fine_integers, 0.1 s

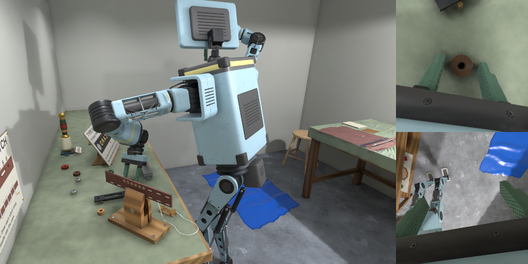R 326 -426 543, 0 0 -100, 0 -100 0, 110. L 276 374 21, -10 42 -90, 97 24 0, 50. Base. Camera -532 1085 625, 50 -80 -33, -84 -54 2
32589,-42645,54259,-31408,-8,-31,11000,27647,37366,2084,-17067,-21724,-3880,5021,0,0,0

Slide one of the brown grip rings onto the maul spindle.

32593,-42649,54250,-31408,-9,-27,11000,27635,37368,2113,-17115,-21782,-3808,2021,-17,2,1
